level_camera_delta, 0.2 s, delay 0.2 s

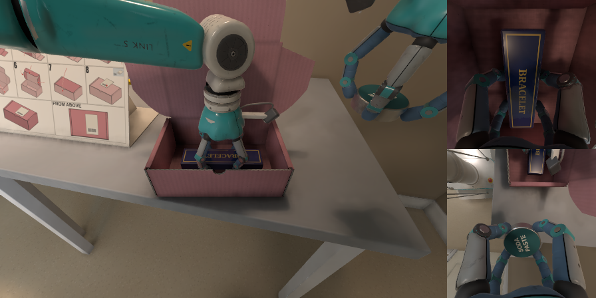R 199 106 213, 0 99 14, 70 -9 70, 52, tips 0 -32 123, 33 0 123, 0 33 123, -32 0 123. L -4 274 280, -2 100 1, 70 2 -71, 66, tips 0 41 123, 38 0 123, 0 -38 123, -40 0 123. Base. Head -2 42. Camera 1100, 0 66 75, 100 0 0

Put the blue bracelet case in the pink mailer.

R500499500500500500485t500512497i482499495m504483495r515499496 L499507500500500500505t500503500i503500500m500497500r497500500 B500500500
